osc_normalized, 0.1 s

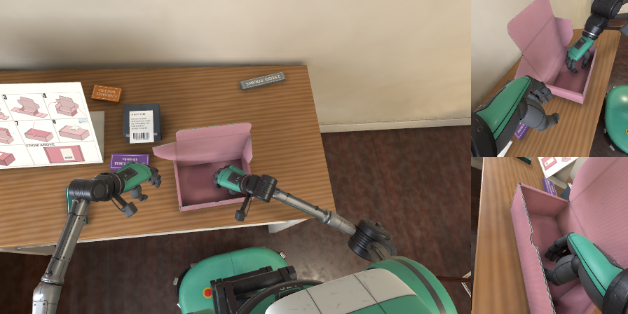R 430 33 18, 1 1 -100, 71 70 1, 23, tips 15 29 124, 21 66 126, 4 66 126, -13 66 122, -28 69 109. L 437 266 160, -21 -16 -96, -67 74 3, 31, tips 15 -24 124, 21 -70 126, 4 -70 125, -12 -70 122, -28 -72 109. Base. Camera 203 191 1105, 28 -19 -94, -23 -97 13

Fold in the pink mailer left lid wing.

[0.000, 0.001, -0.016, 0.000, 0.000, 0.000, 0.46, 0.000, 0.000, 0.000, 0.000, 0.000, 0.000, 0.000, 0.000, 0.000, 0.000, 0.000, 0.000, 0.000, 0.000, 0.000, 0.000, 0.000, 0.000, 0.000, 0.000, 0.000, 0.34, 0.000, 0.000, 0.000, 0.000, 0.000, 0.000, 0.000, 0.000, 0.000, 0.000, 0.000, 0.000, 0.000, 0.000, 0.000, 0.000, 0.000, 0.000]
